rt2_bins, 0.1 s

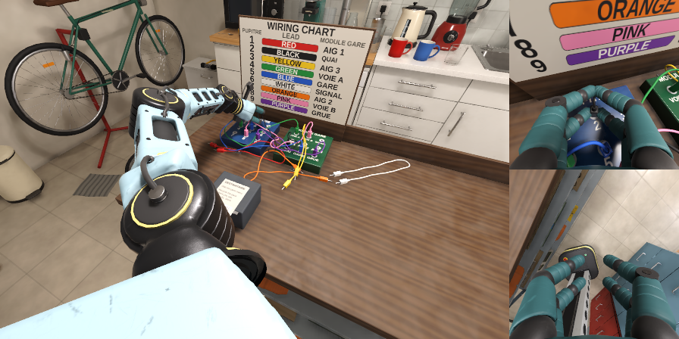R 393 -289 195, 0 0 -100, -23 -97 -1, 25, tips 19 -20 131, 19 20 131, -19 20 131, -19 -20 131. L 417 796 70, 74 31 -59, 38 -92 0, 0, tips 18 5 130, 19 -4 130, -19 -10 131, -19 11 130. Base. Head 66 44. Camera 81 70 533, 29 67 -69, 92 -40 0

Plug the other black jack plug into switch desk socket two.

0 128 128 128 128 128 128 199 128 128 128 128 128 128 128 128 128 128 128 128 127 127 130 128 128 128 255 128 128 128 128 128 128 128 128 128 128 128 128 128 128 128 128 128
